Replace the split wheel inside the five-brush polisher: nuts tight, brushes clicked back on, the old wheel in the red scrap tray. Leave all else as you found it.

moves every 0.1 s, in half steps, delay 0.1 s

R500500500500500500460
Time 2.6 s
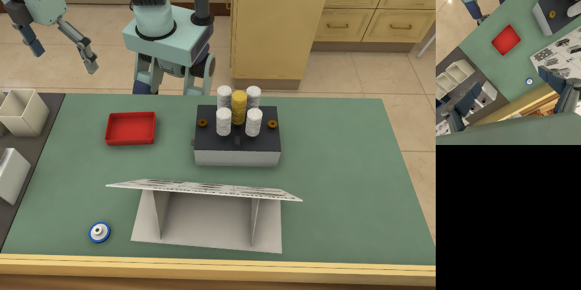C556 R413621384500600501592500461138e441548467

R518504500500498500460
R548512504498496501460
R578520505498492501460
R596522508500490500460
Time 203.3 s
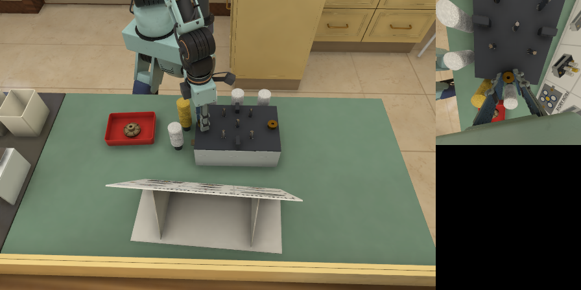C556 R487687394499600500526500403027e455556449

R504496502499616498500
R504496502499610498500
R504496502499588498500
R504496502499558498511
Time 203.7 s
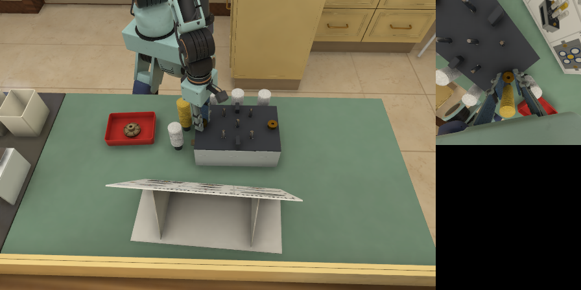C556 R487687394499600500452500412027e460556451

R504496502499530498500
hold
hold
R499502498500492500500
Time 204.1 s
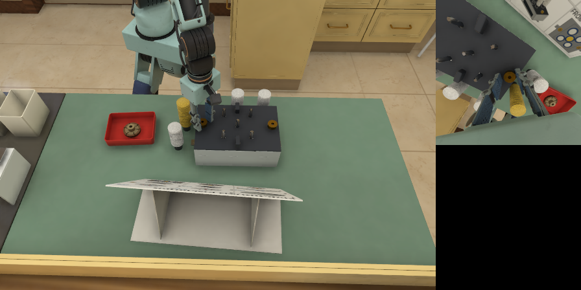C556 R488686395500600500429500429038e462555453

R500500500500450500500
R498500501500406500500
R498500501501386502500
R499500498500386503500
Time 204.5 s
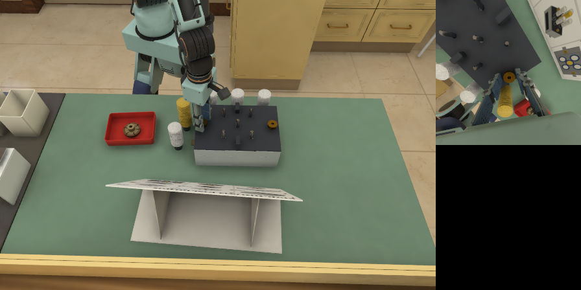C556 R488686395500600500470500405038e459555452

R500500500500386500500e473502486
R500500500500384500500
R499500498500382500500
R500502500500384500500
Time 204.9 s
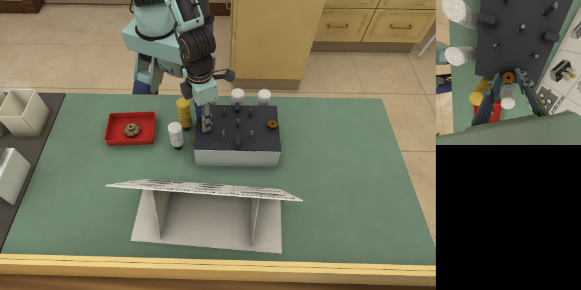C556 R488686394500600500545500411038e454556449

R500502500500386500500
R500500500501384502500
R500500500501386502500
R500500500500384500500e469508485
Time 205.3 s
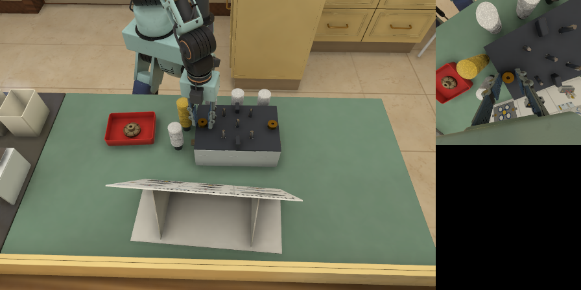C556 R488686394500600500599500489038e449557447

R498500501500384500500
R497500500500384500500
R500500500500384500500
R500500500500384500500
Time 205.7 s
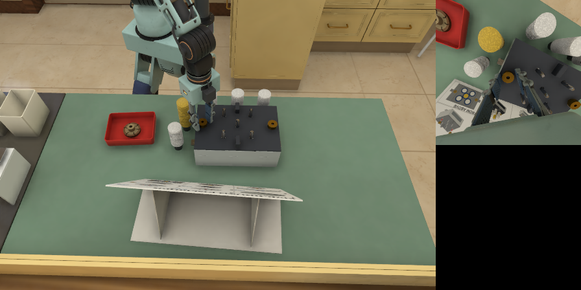C556 R488686395500600500571500571038e443558443

R500500500500386503500e463516478
R500502500501386502500
R499502498500386500500
R500500500500386500500
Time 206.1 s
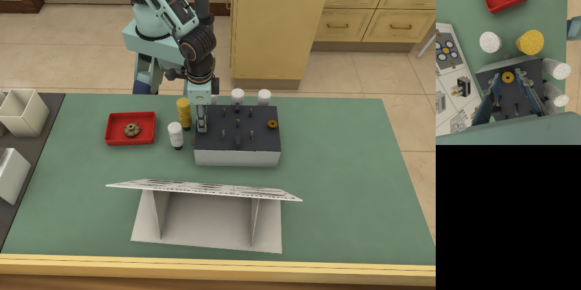C556 R488686395500600500501500600038e435562439

R500500500500384500500
R500502500501384502500
R500502500501384502500
R500500500500388500500
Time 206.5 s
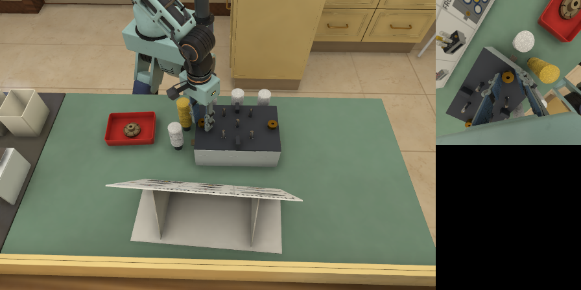C556 R488686395500600500417500556038e427567434

R500500500500412500500
R500500500500442500477
R500500500500470500500
Re492508494
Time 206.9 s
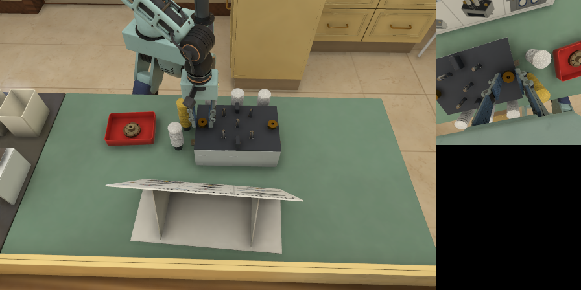C556 R488686394500600500400500501038e421572430

hold
hold
hold
hold
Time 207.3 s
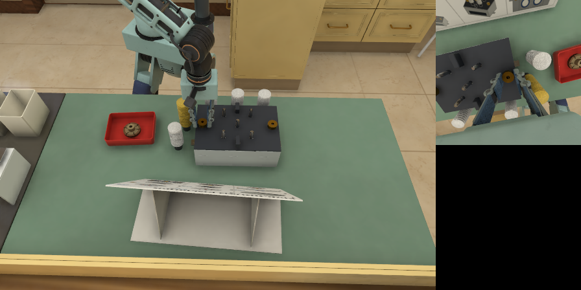C556 R488686394500600500400500499030e420573430

hold
hold
hold
R500500500500550500500
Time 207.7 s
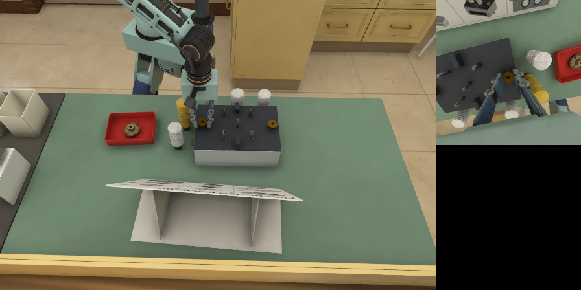C556 R488686394500600500400500499027e420573430

R500500500500598500500
R500500500500616500500
R500500500500616500500
R500500500499616498500
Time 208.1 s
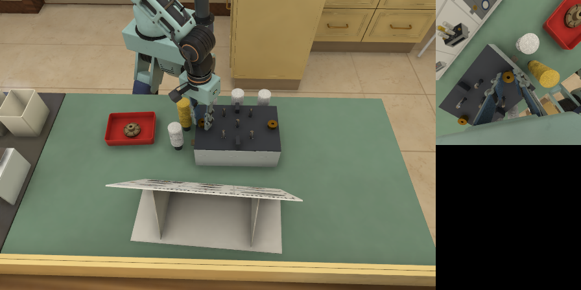C556 R488687394500600500416500555027e426567433

R500500500499614498500
R500500500500614500500
R500500500500614500500
R501500502497616500500
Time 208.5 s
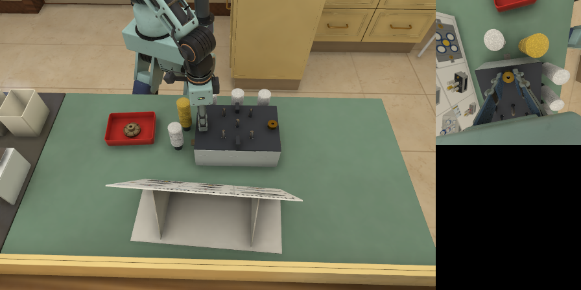C556 R488687394500600501501499600027e435562438

R501498502500614500500e530486520
R501498502500614500500
R501498502500616500500
R501498502499616498500
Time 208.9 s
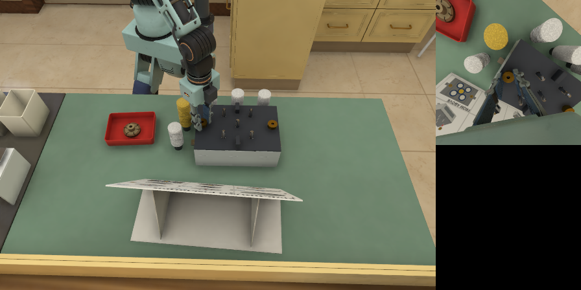C556 R488687394500600500578500563027e442559443

R501498502499614498500
R501498502500614500500
R501498502500616500500
R501498502499616498500
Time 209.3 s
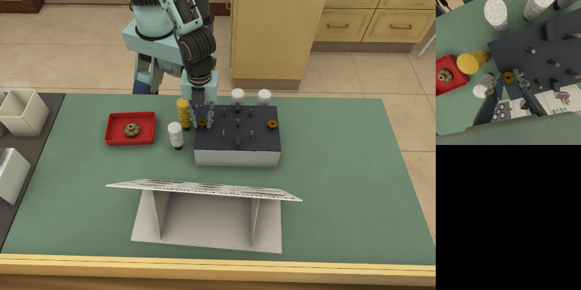C556 R487687394500600500598500480027e449557446

R503498503499616498500
R503498503499616498500
R504498502499616498500
R504498502499614498500
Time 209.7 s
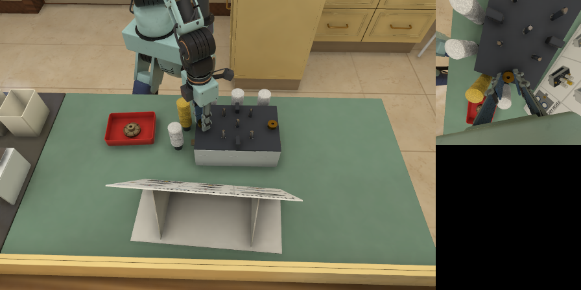C556 R487687394499600500555501417027e454556449

R504498502499614498500
R504498502499614498500e515496511
R504498502499612498500
R504498502499586498500
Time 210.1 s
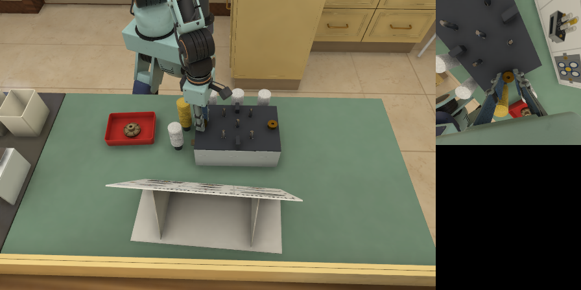C556 R487687394500600501461501408027e459556451

R504498502499560498511
R504498502499530498500
hold
R500500500500500500500
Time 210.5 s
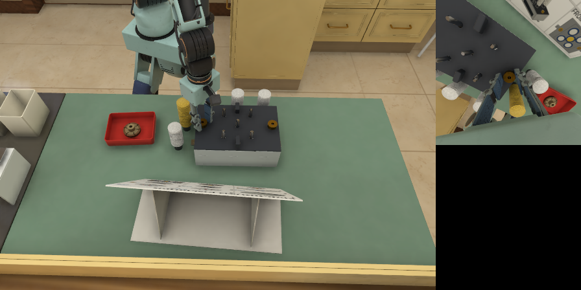C556 R488687395500600500430500429038e461556452

R499500498500492500500
R500500500500450500500
R500500500498406501500
R497500500500388503500
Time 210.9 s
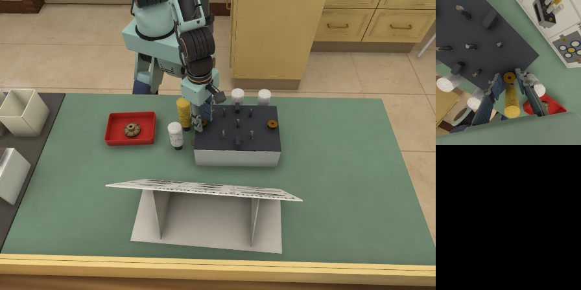C556 R488687394500600500451500413038e460556452

R498500501501386502500
R500502500500384500500
R499502498500386500500
R500500500500384500500
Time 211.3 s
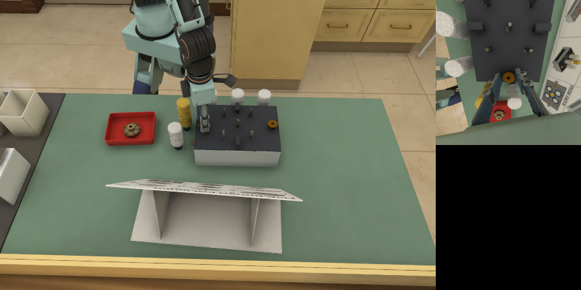C556 R488687394500600500524500403038e456556450

R500500500500384500500e470504486
R500500500501384502500
R500500500501386502500
R500500500500384500500
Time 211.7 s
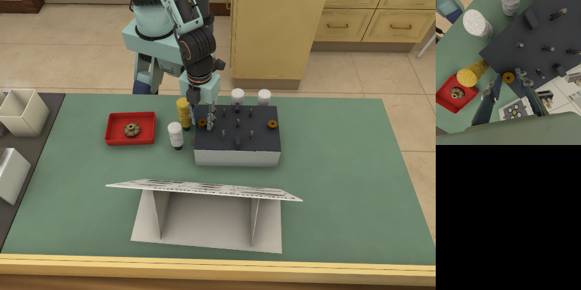C556 R488687394500600500595500468038e450557447

R498500501500384500500
R499500498500384500500
R499500498500384500500
R500502500501384502500e465512480
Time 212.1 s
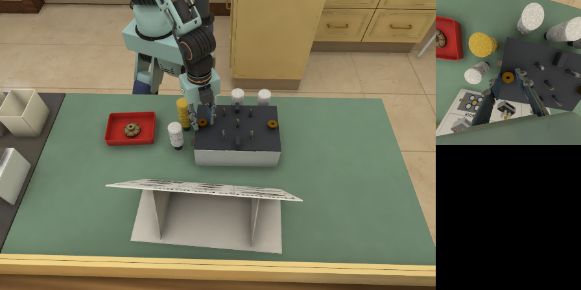C556 R488687394500600500585500553038e445558444

R500502500500386503500
R500500500500386500500
R500500500500386500500
R500500500500384500500
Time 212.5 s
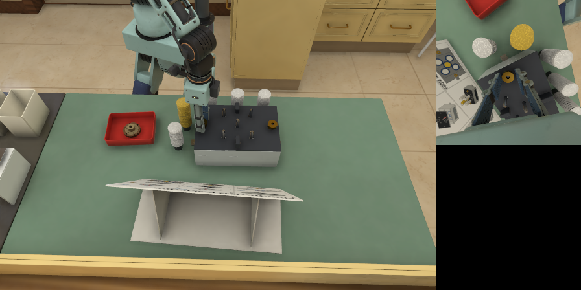C556 R488687394500600500513500599038e438560440

R500502500501384502500e458522475
R498502501501386502500
R499500498500386500500
R500500500500386500500
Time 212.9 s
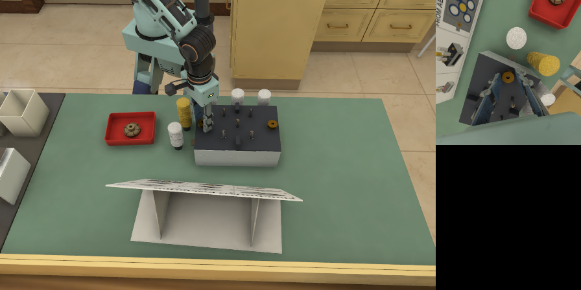C556 R488687394500600500431500573038e429565435

R500502500500390500500
R500502500500414500500
R498500501501442502477e477522485
R501500502501470502500
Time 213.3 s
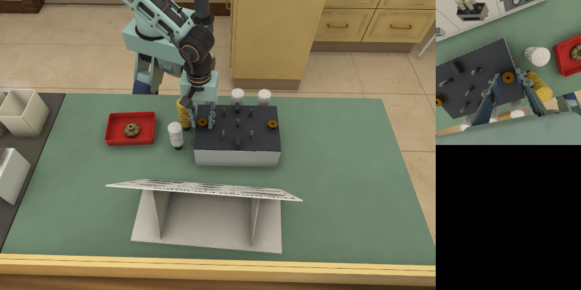C556 R488687394500600500400500508038e421571431

hold
R500500500
hold
hold
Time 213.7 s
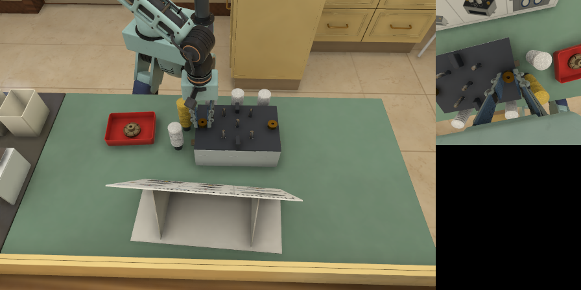C556 R488687394500600500400500499027e420573429

hold
hold
R500500500500548500500
R500500500499598498500
R500500500499616498500
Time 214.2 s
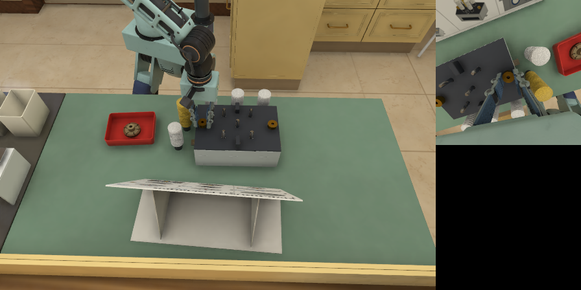C556 R488687394500600500403500524027e421572430

R500500500499616498500
R500500500497614500500
R500500500497616500500
R500500500497616500500
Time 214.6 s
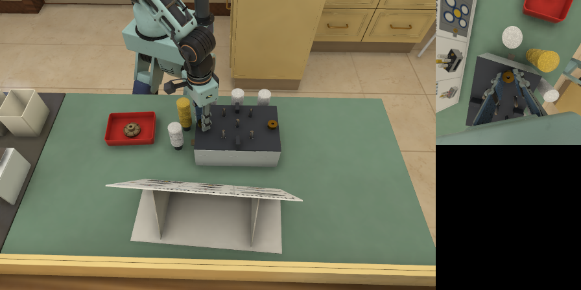C556 R488687394500600501458500591027e430565436

R500498500498614501500
R500498500500614500500e532484520
R501498502497616500500
R501498502498614501500
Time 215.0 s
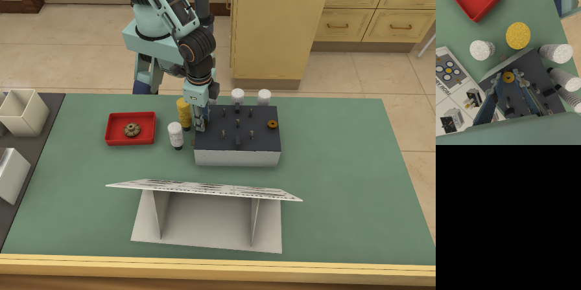C556 R488687394500600501543499590027e438560440

R501498502500616500500
R501498502500616500500
R501498502500616500500
R501498502500614500500
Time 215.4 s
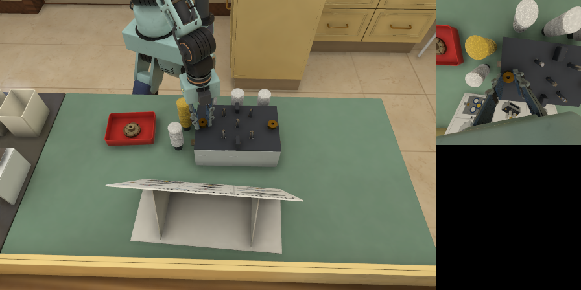C556 R487687394500600500597500523027e446558444

R501498502499616498500
R503498503499616498500
R503498503499616498500
R503498503499616498500e517496511
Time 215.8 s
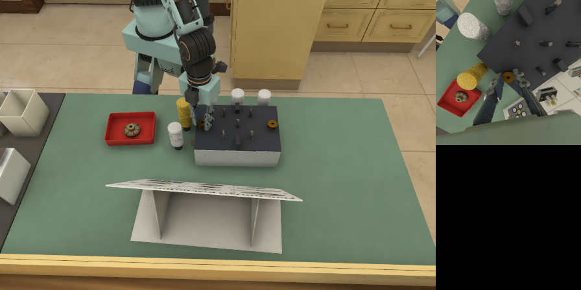C556 R487687394500600500580500439027e452557447

R504498502499614498500
R504498502499614498500
R504498502499614498500
R504498502499614498500
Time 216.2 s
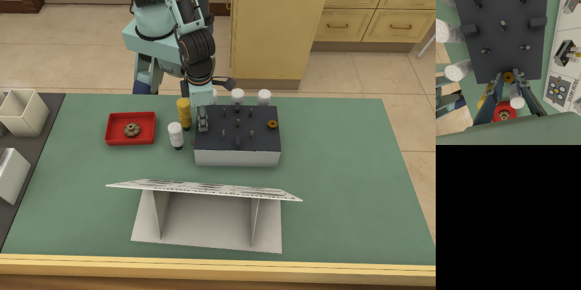C556 R487687394500600501504501400027e456556449

R504498502499610498500
R504498502499588498500
R504498502499560498511
R504496502499528498500
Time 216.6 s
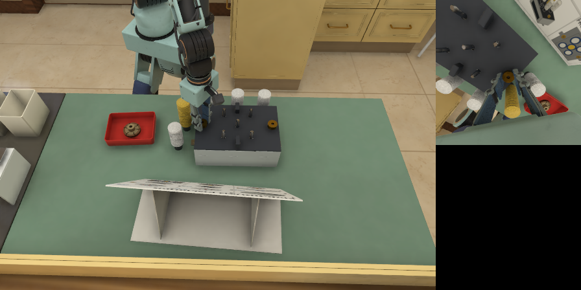C556 R487687394500600500435500424027e461556452

R504498502500508500500
hold
R499502498500492500500
R499500498500450500500
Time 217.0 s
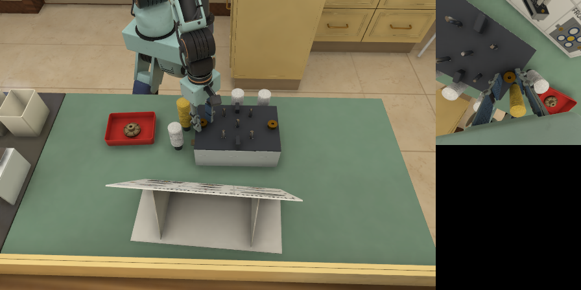C556 R488687394500600500430500429038e462556452

R500500500500406500500
R500500500500384500500
R498500501498382501500
R498500501498384501500
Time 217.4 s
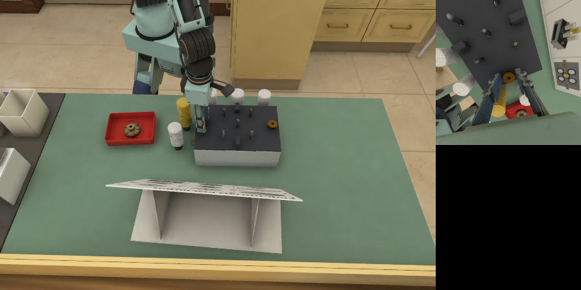C556 R488687394500600500493500400038e459556451

R500500500500384500500
R500502500501384502500e470504483
R500500500501382502500
R499500498500382500500
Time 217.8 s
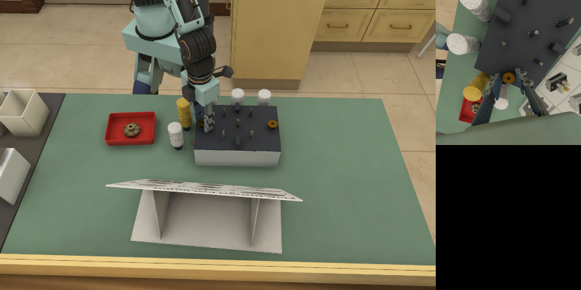C556 R488687395500600500573500432038e453556448

R500500500500384500500
R500500500501384502500
R500500500501384502500
R499500498500384500500
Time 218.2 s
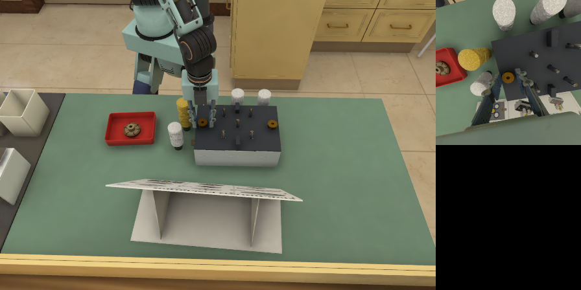C556 R488687394500600500599500514038e448557445

R500500500500384500500
R500502500500382500500e465512480
R500502500501384502500
R498500501501384502500
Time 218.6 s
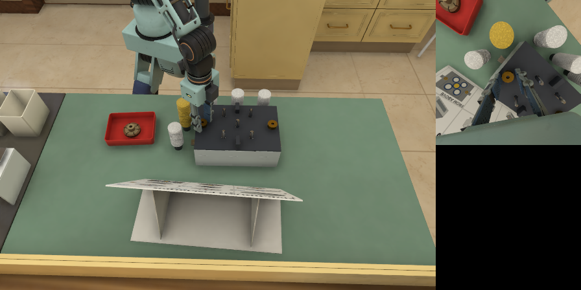C556 R488687394500600500560500580038e441559442

R500500500500384500500
R500502500500382500500
R499502498500388500500e459524477
R500500500500408500500
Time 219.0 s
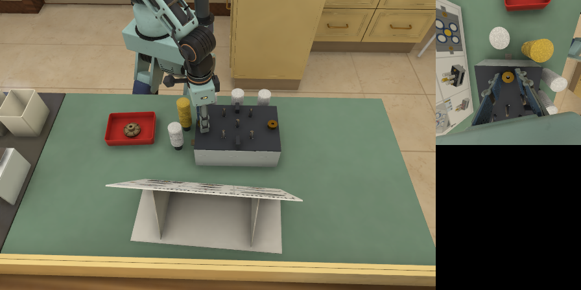C556 R488687394500600500465500594038e433563438

R498500501500430500477
R500500500500462500500
hold
hold
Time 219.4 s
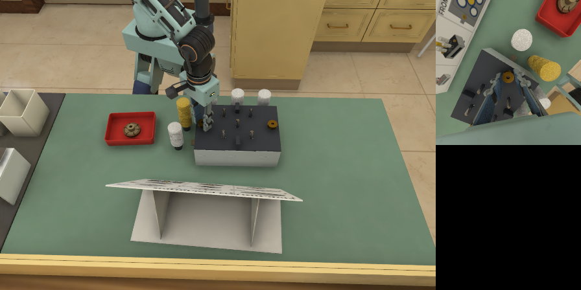C556 R488687394500600500429500570028e428566435

hold
hold
hold
hold
R501500502500542500500
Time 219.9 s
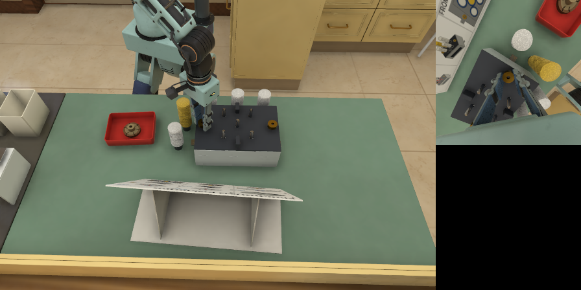C556 R488687394500600500429500570027e428566435

R501500502500582500500
R501500502500596500500
R501500502500596500500
R501500502500596500500
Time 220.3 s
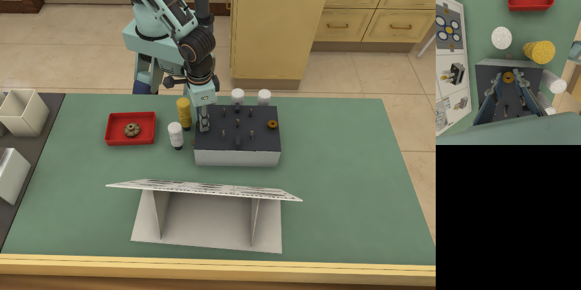C556 R488687394500600500479500598027e433563437

R501500502500598500500
R501500502499598498500
R501500502499596498500e522490513
R501500502500596500500
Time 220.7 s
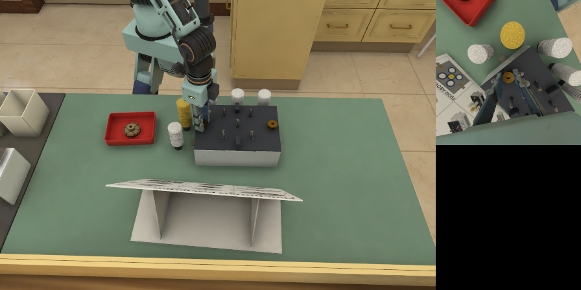C556 R487687394500600500552500586027e440560441

R501498502500596500500
R501498502499598498500
R501498502499596498500
R503498500499596498500
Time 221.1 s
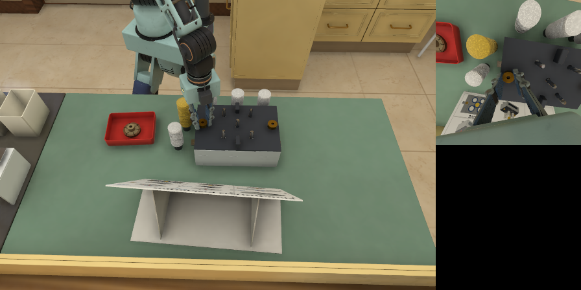C556 R487687394500600500593500537027e445558444

R503498500499598498500
R503498500499596498500
R503498500499592498500
R503498500499570498500
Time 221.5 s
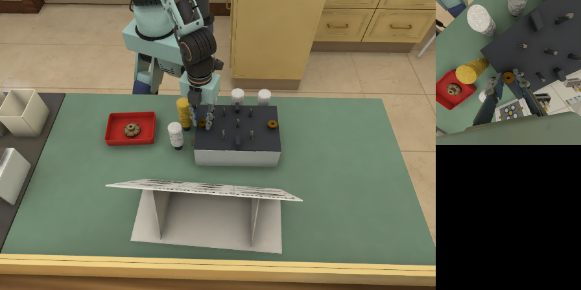C556 R487687394499600500590501457027e451557446

R501498502499546498500
R501498502499534498500
R501498502499532498500
R503498500499532498500
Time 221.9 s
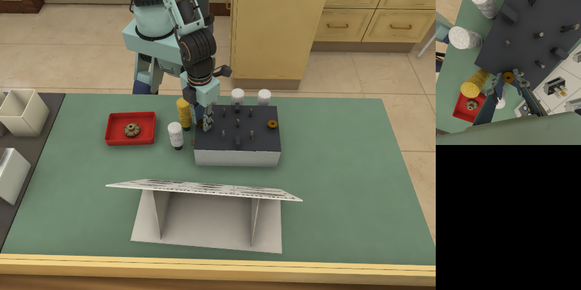C556 R487687394499600501569501428027e453557448

R503498500499530498500
R503498500499530498500
R501498502499532498500
R501498502499532498500
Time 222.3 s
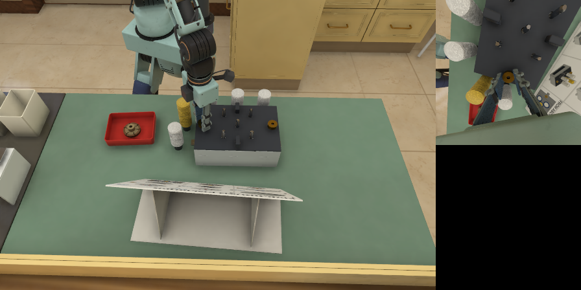C556 R487687394499600501553501415027e455556448

R501498502499532498500
R503498500499532498500
R503498500499532498500
R503498500499532498500
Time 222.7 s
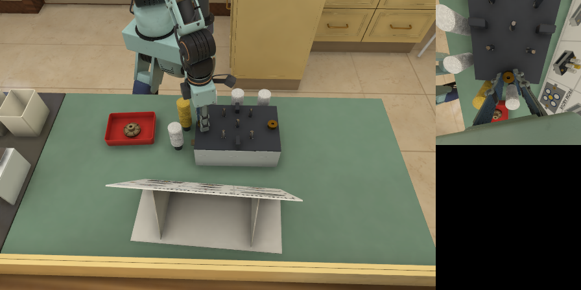C556 R487687394499600501528501404027e456556449

R501498502499532498500
R501498502497526500500
R503498500497518500500
R500500500500494500500
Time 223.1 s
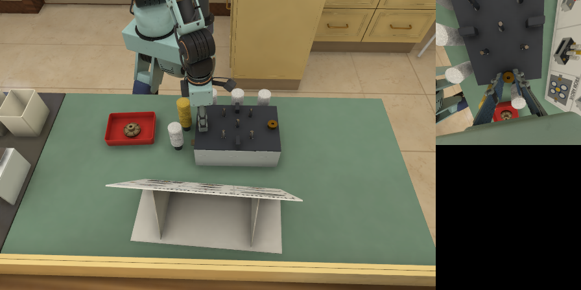C556 R487687394500600501511501401027e457556450

hold
hold
hold
hold
R500500500500496500517
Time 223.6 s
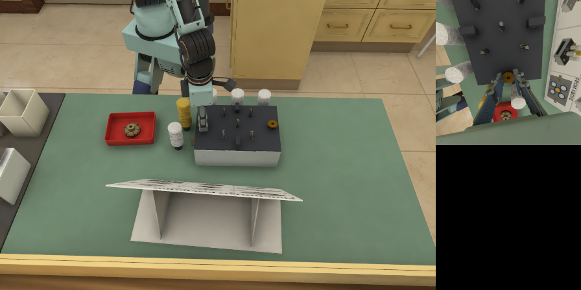C556 R487688394500600501512501401027e457556450

hold
hold
hold
hold
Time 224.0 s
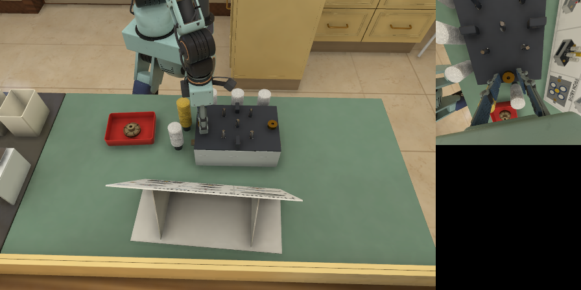C556 R487687394500600500513501401044e457556449

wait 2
R500472500
R497442500500496500514
R487426500500476500500
R475430498500452500500
